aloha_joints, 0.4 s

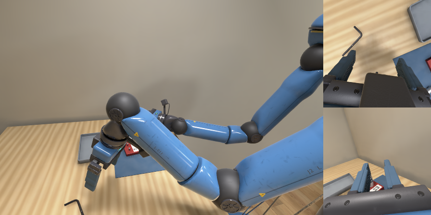R joints -20 18 77 -90 -14 -90, 743 -37 91, 99 9 10, 10 -99 -3, 33. L joints 10 33 96 0 -111 -5, 637 314 78, 29 5 -96, 9 -100 -3, 94. Torso joints 545. Camera 363 607 470, 32 -85 -42, -92 -39 8
[0.174, 0.574, 1.671, 0.000, -1.944, -0.086, 1.00, -0.342, 0.320, 1.352, -1.571, -0.245, -1.563, 0.35, 0.545]

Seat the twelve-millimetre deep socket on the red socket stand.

[0.174, 0.574, 1.671, 0.000, -1.944, -0.086, 1.00, -0.432, 0.301, 1.455, -1.278, -0.647, -1.838, 0.35, 0.545]
